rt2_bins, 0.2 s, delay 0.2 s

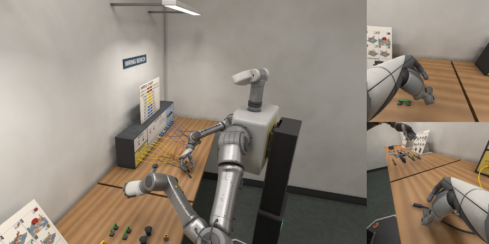R 459 -113 37, -51 32 -80, 52 85 0, 12, tips 16 31 123, 18 71 124, 6 47 80, -11 44 71. L 482 397 184, 34 -49 -80, -82 -57 0, 12, tips 17 -31 122, 18 -71 123, 7 -46 80, -11 -43 71. Base. Camera -181 1084 932, 47 -80 -37, -86 -51 2

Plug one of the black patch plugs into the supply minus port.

0 119 137 125 128 128 128 227 128 128 128 128 128 128 128 128 128 128 128 128 128 128 128 128 128 128 228 128 128 128 128 128 128 128 128 128 128 128 128 128 128 128
